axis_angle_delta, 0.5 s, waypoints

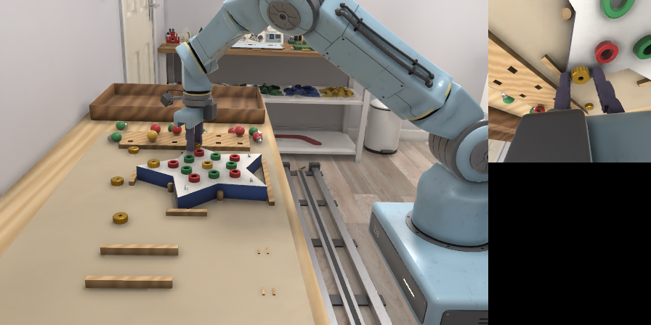R 567 -255 823, 0 0 -100, 37 93 0, 31. Base. Camera 497 737 1181, -4 -92 -38, -100 3 3

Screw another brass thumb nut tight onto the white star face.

position: 1.6 0.3 0.0; rotation: 0.00 0.00 1.00 64.2
